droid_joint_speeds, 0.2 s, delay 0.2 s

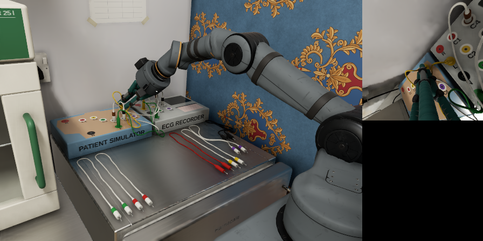R joints 70 -74 61 49 24 32 -21, 810 -25 87, 68 29 -67, 5 -93 -36, 13. Torso joints 698. Camera -55 392 451, 72 -56 -41, -60 -80 5

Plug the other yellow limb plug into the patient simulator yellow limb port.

[-0.03, 0.02, 0.00, 0.00, -0.02, 0.00, 0.03, 1.00, 0.000]
